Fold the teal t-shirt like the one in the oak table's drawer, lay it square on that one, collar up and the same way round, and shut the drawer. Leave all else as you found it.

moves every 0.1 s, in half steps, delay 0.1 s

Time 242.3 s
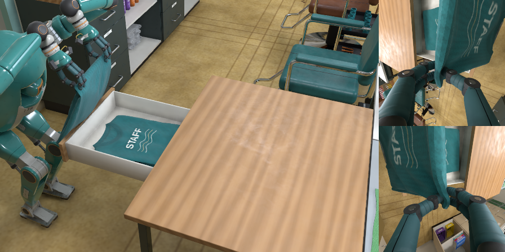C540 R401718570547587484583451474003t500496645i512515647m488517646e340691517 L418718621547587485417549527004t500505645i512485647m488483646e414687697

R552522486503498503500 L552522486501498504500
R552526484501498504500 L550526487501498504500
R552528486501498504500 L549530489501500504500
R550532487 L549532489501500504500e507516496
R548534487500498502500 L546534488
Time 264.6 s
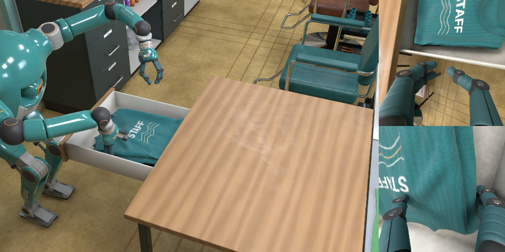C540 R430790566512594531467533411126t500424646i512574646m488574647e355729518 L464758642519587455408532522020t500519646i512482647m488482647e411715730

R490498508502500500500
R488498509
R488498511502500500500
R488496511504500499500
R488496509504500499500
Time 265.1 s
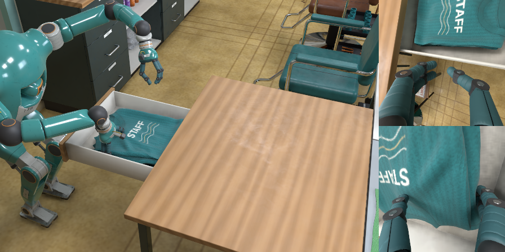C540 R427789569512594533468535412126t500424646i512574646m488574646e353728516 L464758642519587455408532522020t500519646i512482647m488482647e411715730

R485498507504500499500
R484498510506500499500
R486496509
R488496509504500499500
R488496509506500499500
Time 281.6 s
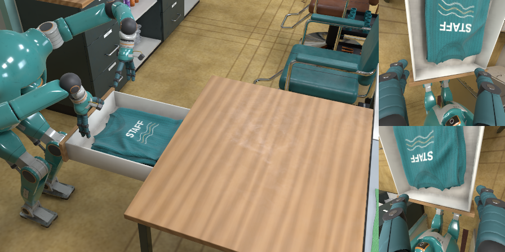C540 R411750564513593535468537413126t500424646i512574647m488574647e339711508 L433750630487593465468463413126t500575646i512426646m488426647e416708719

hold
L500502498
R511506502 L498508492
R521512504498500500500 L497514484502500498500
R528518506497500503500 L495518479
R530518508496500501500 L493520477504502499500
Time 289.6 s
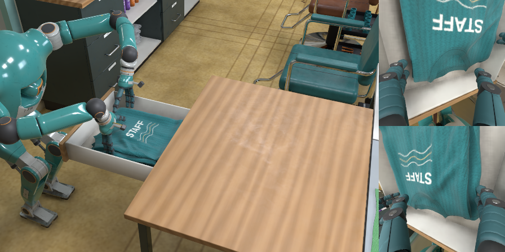C540 R430775569515590541469544416126t500424646i512574647m488575647e352725515 L431776618484589458469455416126t500575646i512426646m488426647e420720714

R495460497496500501500 L503464503504500499500
R495462497 L501462504503500497500
R493468497498500502500 L501462504
R491472496498500502500 L501466504502500500500
R490474494498500500500 L504472507504500499500
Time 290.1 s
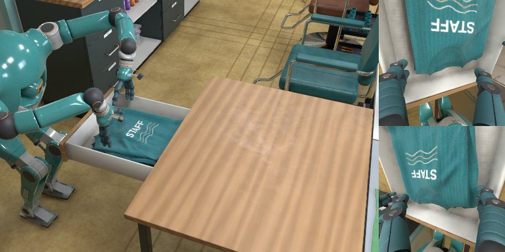C540 R429765568514591539468541415126t500424646i512574647m488575647e352720516 L431766619486591461468458415126t500575646i512426646m488426647e419716713

R489476494 L502474510
R485476495498500500500 L502474510
R480478494 L503476512
R480480494 L501478514502500500500
R478482495 L501480516e493482508
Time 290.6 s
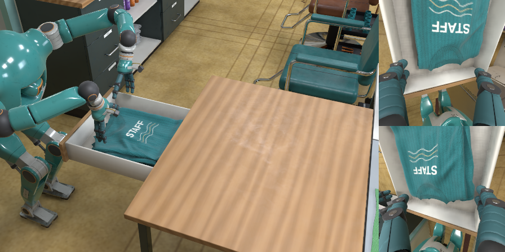C540 R425758566514592537468539414126t500424646i512574647m488575647e349716514 L432759622486592462468460414126t500575646i512426646m488426647e419713714

R478482495498500500500 L501480516502500500500
R476482495 L502480518
R476484495 L502482518
R478486493498500502500 L501484516502500500500
R478488495 L501484516
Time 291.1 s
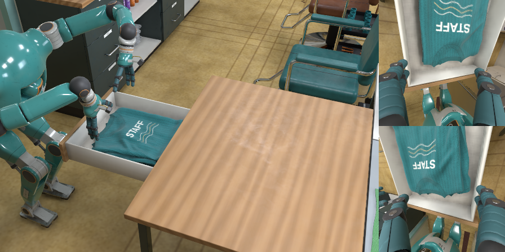C540 R418753564514592536468538414126t500424646i512574647m488575647e344713511 L432753627487592464468461413126t500575646i512426646m488426647e416709718

R478490495 L501486516
R481492496 L501488514
R489494496 L502492508
R496498499
L500500500
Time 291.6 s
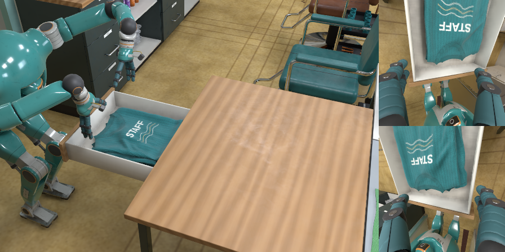C540 R413750563513593535467538413126t500424646i512574647m488575647e340712509 L433750630487592464468462413126t500575646i512426646m488426647e415708720

hold
hold
hold
R508504507 L498508492502500500500
R515508511 L495514485504500499500
R517512513e514498509 L493518479
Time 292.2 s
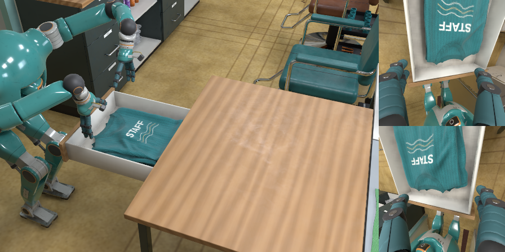C540 R415751564513593535468538413126t500424646i512574647m488575647e342713510 L432752629487593466468463413126t500575646i512426646m488426647e416709718

R517512513498500500500 L493520477504500499500
R518512515 L491522479504500499500
R518516515 L491522479503500497500
R518518515 L493524479503500497500
R517518513 L493526479
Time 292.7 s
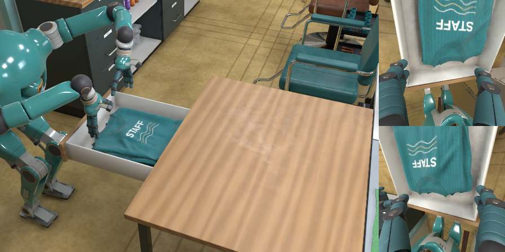C540 R419755568512593535467537413126t500424646i512574647m488575647e346713512 L430757623488594469468466412126t500575646i512426646m488426647e418710714

R515520513 L495528485504500499500
R513520512 L495530489504500499500
R512520510498500500500 L496530491504500499500
R512522508 L497532495
R510524506 L499536496
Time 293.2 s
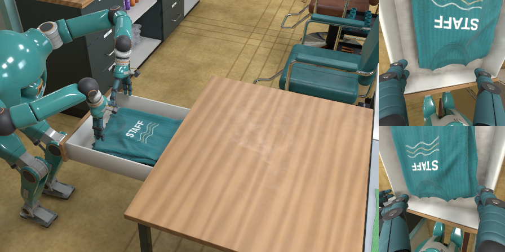C540 R423761571512593534467536413126t500424646i512574647m488575647e351716516 L429766620489595472467470411126t500575646i512426646m488426647e421713709

R505524505 L500538498
R503524503 L500538498502500498500
R503526503 L500540498e502508500
R504526501 L498540498
R502526502502498498500 L500538500
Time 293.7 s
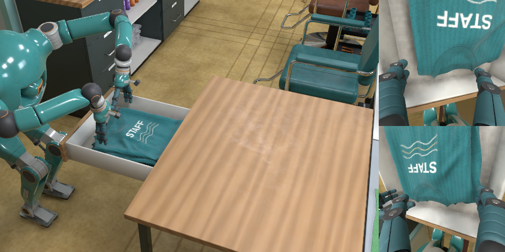C540 R425767572512593534467536413126t500424646i512574647m488575647e352719516 L429776619490596472467471410126t500575646i512426646m488426647e421716708

R502526502 L500536498
R502526502 L500532498
R502526502 L500528498
R502526502 L499524496
R500526500 L496522493502500500500
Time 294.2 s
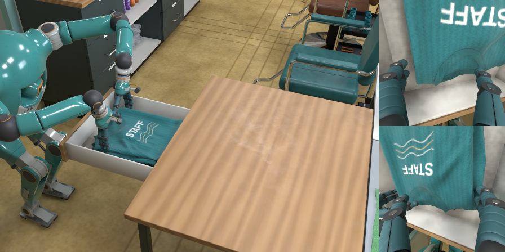C540 R425774573513593535468537413126t500424646i512574647m488575647e352723516 L428785619490596472467471410126t500575646i512426646m488426647e422720707

R500524500 L495518487
R500522500e500504500 L494514481
R500520500e500502500 L494510481
R500512500 L495506489
L497502497
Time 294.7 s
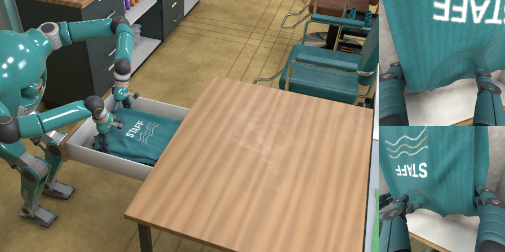C540 R425781573513593535468537413126t500424646i512574647m488575647e352725516 L427789614490596473467471410126t500575646i512426646m488426647e423723703

hold
hold
R500500500502500500500
R500504500504502499500
R500510498504502499500
R500510498504500499500
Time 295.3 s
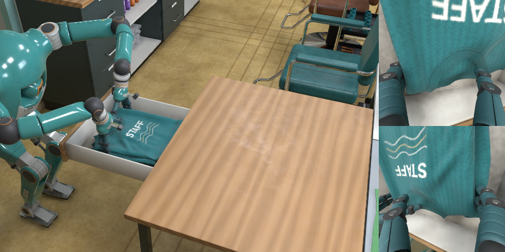C540 R425781573514592536468539414126t500424646i512574647m488575647e352726515 L427789614490596473467471410126t500575646i512426646m488426647e423723703

R500508500506500499500
R500504500506502499500
R500500500505500497500
R500498502507500496500
R500496502508500498500m500499500
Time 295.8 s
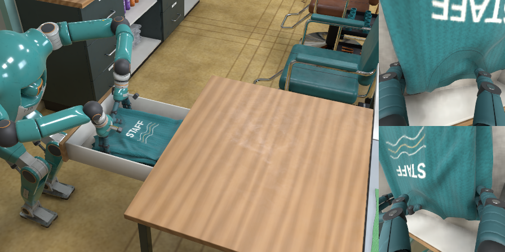C540 R425782573516590541469544416126t500424646i512574647m488575647e350728514 L427789614490596473467471410126t500575646i512426646m488426647e423723703

R500496502508500498500
R501494504507500496500
R501494504507500496500
R501494504509500496500
R501496504510500498500
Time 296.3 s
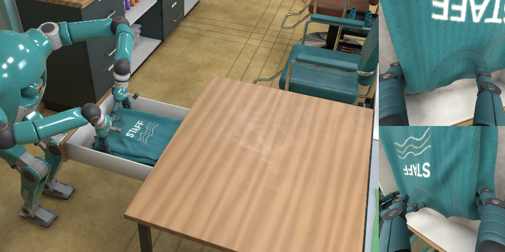C540 R426781574518587547470550419126t500424646i512574647m488574646e349729513 L427789614490596473467471410126t500575646i512426646m488426647e423723703

R501496504508500498500
R501496506507500496500
R501496506507500496500
R501496506507500496500
R501496506510500498500
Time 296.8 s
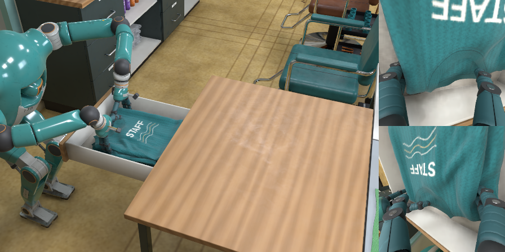C540 R426779575520582553471557423126t500424646i512574647m488574646e347731511 L427789614490596473467471410126t500575646i512426646m488426647e423723703

R501496506510500498500
R501496506507500496500
R501496506507500496500
R501498506507500496500
R502498508507500496500
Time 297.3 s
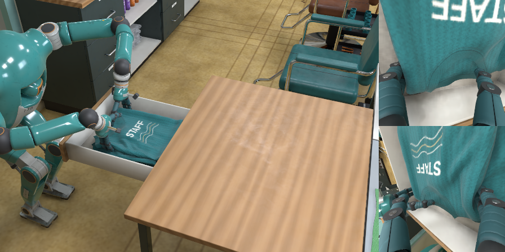C540 R426778577522577560473564428126t500424646i512574647m488574647e345733510 L427789614490596473467471410126t500575646i512426646m488426647e423723703

R502498508506500499500
R501498506506500499500
R501498506506500499500
R501498506506500499500
R501498506505500497500
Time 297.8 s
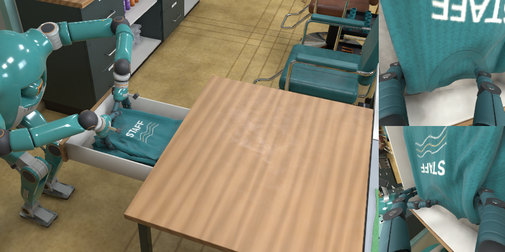C540 R427777579523573564474568431126t500424646i512574647m488574647e345734510 L427789614490596473467471410126t500575646i512426646m488426647e423723703

R501498504
R500500502502500500500
hold
hold
hold
R497498497498500500500
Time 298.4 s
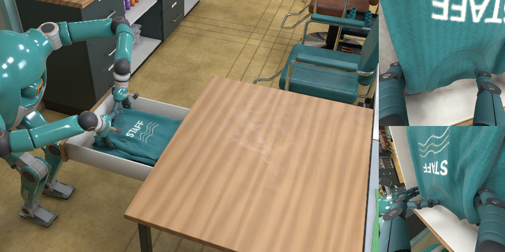C540 R427777580524572565475570433126t500424646i512574647m488574647e345735510 L427789614490596473467471410126t500575646i512426646m488426647e423723703

R495496495494500501500
R494496493493498504500
R496498493493498504500
R496500493492500502500
R494500493490500502500
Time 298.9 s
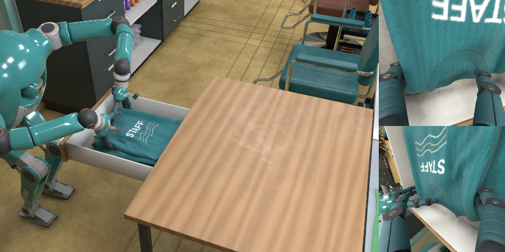C540 R426777578522576561474565429126t500424646i512574647m488574647e345733510 L427789614490596473467471410126t500575646i512426646m488426647e423723703

R494502493491500504500
R497504495491500504500
R497506497491500504500
R497506497493500504500
R497506497493500504500
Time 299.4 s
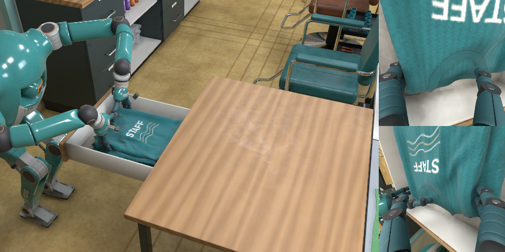C540 R425778576520581555472558424126t500424646i512574647m488574647e346731511 L427789614490596473467471410126t500575646i512426646m488426647e423723703

R497506497492500502500
hold
R500502500
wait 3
R500502500
R500504500
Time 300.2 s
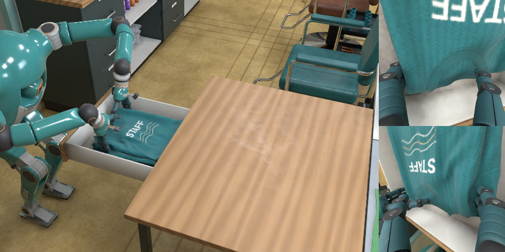C540 R424779576519584551471555421126t500424646i512574647m488574647e346730511 L427789614490596473467471410126t500575646i512426646m488426647e423723703

R500504500
R500504500
hold
R500504500
R500504500
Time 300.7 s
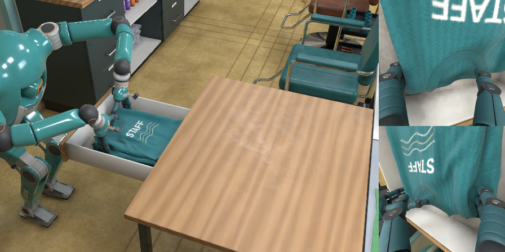C540 R424780575519584551471555421126t500424646i512574647m488574647e346730511 L427789614490596473467471410126t500575646i512426646m488426647e423723703

R500504500
R500504500
R500500500
hold
hold
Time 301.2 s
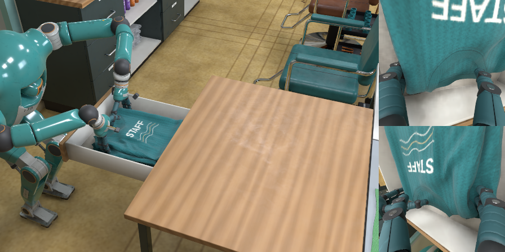C540 R424780575519584551471554421126t500424646i512574647m488574647e347731511 L427789614490596473467471410126t500575646i512426646m488426647e423723703

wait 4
R500500502m500501500
R501502504502500500500
R503502505
R503502505502500500500
R504502507504500499500i500499500m500499501
R504502507m500498501
R502502508504500499500i500498500m500496501
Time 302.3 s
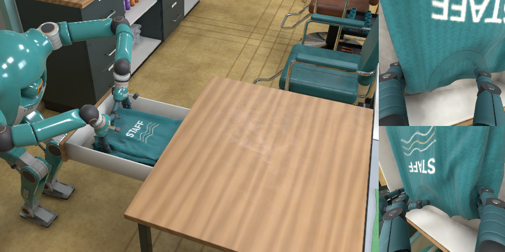C540 R425780577519583552471555422126t500424646i512575646m488577646e347731512 L427789614490596473467471410126t500575646i512426646m488426647e423723703

R502502510506500499500
R502502510m500495501
R504502507505500497500
R504502507505500497500i500499501m500497501
R502500508m500498501
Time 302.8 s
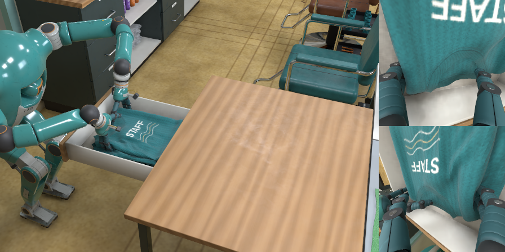C540 R425780579520581555472558424126t500424646i512574646m488573646e347732512 L427789614490596473467471410126t500575646i512426646m488426647e423723703

R502502508506500499500
R502502508
R502500508504500499500
R500502500500500500500m500499501
R499504496500500500500
